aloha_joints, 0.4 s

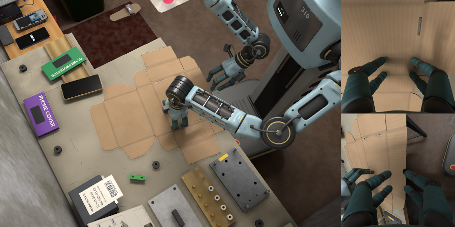R joints 97 0 -121 125 50 -84 -45, 336 16 54, 56 0 -83, -83 0 -56, 26, tips 19 -21 131, 19 21 131, -19 21 131, -19 -21 131. L joints 65 21 -78 76 66 -87 -36, 519 79 17, 1 -1 -100, 0 100 -1, 50, tips 18 33 131, 19 -33 131, -19 -33 131, -19 33 131. Torso joints 703. Base. Camera 745 471 1114, -18 -35 -92, -93 35 5
[1.134, 0.362, -1.353, 1.330, 1.159, -1.515, -0.637, 0.45, 0.018, 0.033, 0.131, 0.019, -0.033, 0.131, -0.019, -0.033, 0.131, -0.019, 0.033, 0.131, 1.695, 0.000, -2.112, 2.186, 0.872, -1.460, -0.778, 0.23, 0.019, -0.021, 0.131, 0.019, 0.021, 0.131, -0.019, 0.021, 0.131, -0.019, -0.021, 0.131, 0.703, 0.000, 0.000, 0.000]

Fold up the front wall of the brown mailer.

[1.121, 0.349, -1.363, 1.299, 1.152, -1.499, -0.650, 0.45, 0.019, 0.033, 0.132, 0.019, -0.033, 0.131, -0.019, -0.033, 0.132, -0.019, 0.033, 0.131, 1.631, -0.010, -2.218, 2.113, 0.762, -1.383, -0.777, 0.23, 0.019, -0.021, 0.131, 0.019, 0.021, 0.131, -0.019, 0.021, 0.131, -0.019, -0.021, 0.131, 0.702, 0.000, 0.000, 0.000]
